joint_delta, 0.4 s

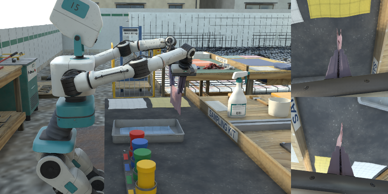R joints 103 10 -90 42 -61 88 -55, 605 -19 171, -1 43 -90, -100 0 1, 2. L joints 111 22 -105 46 -58 94 -66, 606 179 173, 0 -24 -97, 100 -1 0, 2. Torso joints 266. Base. Camera 180 -1650 558, 14 96 -24, 99 -14 0

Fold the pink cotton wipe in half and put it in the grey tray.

R508545497586495476558498 L502497505509502505491498 B500500500
